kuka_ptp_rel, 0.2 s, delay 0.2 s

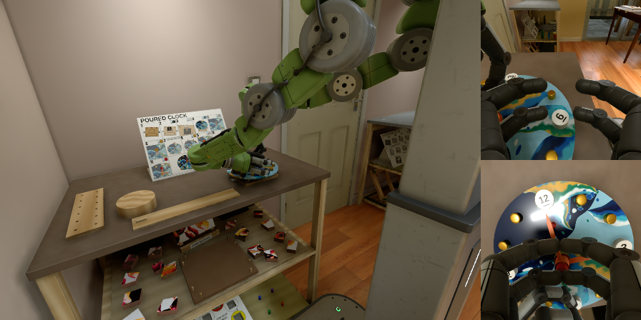R joints -36 4 47 40 143 105 -71, 482 81 908, 10 0 -100, -27 -96 -3, 0, tips 18 -7 130, 18 6 130, -18 8 123, -18 -7 123. L joints 20 -15 54 25 111 -132 14, 374 77 917, -11 -95 -29, -99 11 0, 29, tips 18 23 131, 18 -22 130, -18 -23 130, -18 22 131. Torso joints 844. Base. Camera -230 537 1211, 81 -47 -34, -51 -86 -5

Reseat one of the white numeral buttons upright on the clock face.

L: PTP_REL {A1 0.07, A2 1.46, A3 -2.22, A4 -0.40, A5 -0.86, A6 0.85, A7 -1.66}
L: GRIP(30.4)
